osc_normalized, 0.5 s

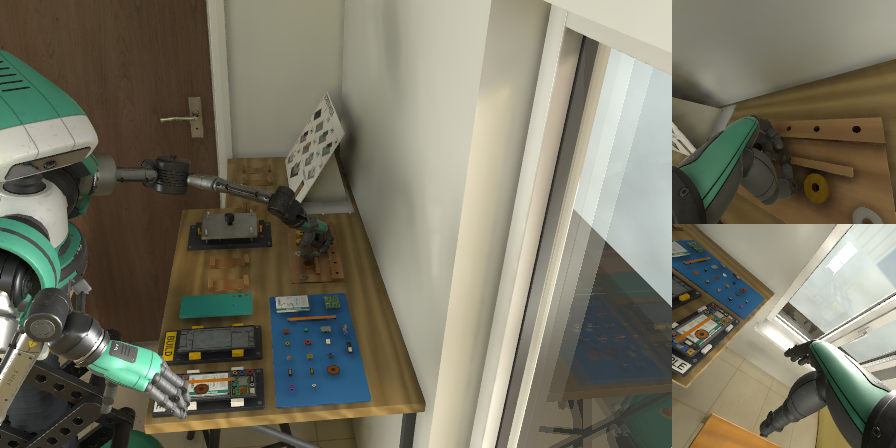R 322 -435 1029, 0 0 -100, 100 0 0, 96, tips 15 -12 123, 21 106 124, 4 106 125, -13 107 122, -28 104 102. L 668 255 856, 1 -1 -100, -81 -58 0, 14, tips 17 -26 107, 17 -68 108, 6 -43 74, -10 -40 66, -22 -39 60. Base. Camera 507 -1190 1761, 13 87 -48, 99 -13 3

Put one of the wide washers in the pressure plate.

[0.000, 0.000, 0.000, 0.000, 0.000, 0.000, -1.00, 0.000, 0.000, 0.000, 0.000, 0.000, 0.000, 0.000, 0.000, 0.000, 0.000, 0.000, 0.000, 0.000, 0.000, 0.000, 0.000, 0.000, 0.000, 0.000, 0.000, 0.000, 0.81, 0.005, -0.003, -0.003, 0.008, 0.019, -0.004, 0.000, 0.000, 0.000, 0.000, 0.000, 0.000, 0.005, 0.001, -0.006, 0.000, 0.000, 0.000]
